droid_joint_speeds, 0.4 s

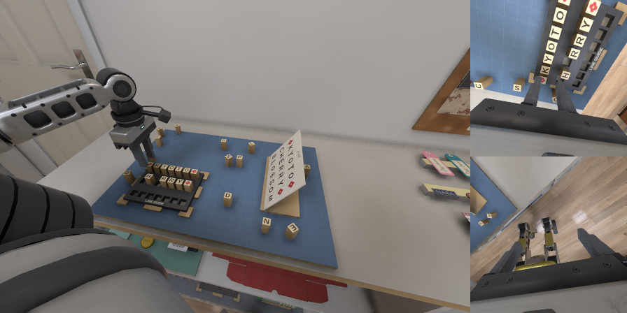R joints 125 52 -90 127 -56 99 -102, 289 -170 264, 0 0 -100, 0 -100 0, 110. L joints 115 108 -110 114 85 -97 -56, 272 496 87, 0 0 -100, -89 -46 0, 30. Torso joints 349. Base. Head 37 40. Camera 107 51 432, 61 46 -65, 60 -80 0

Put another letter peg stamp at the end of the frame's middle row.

[0.00, 0.00, 0.00, 0.01, 0.00, 0.00, 0.00, 0.00, -0.01, -0.63, -0.21, -1.14, 0.18, 0.30, -0.31, 0.73, 0.002, 0.000, 0.000, 0.000, 0.00, 0.00]
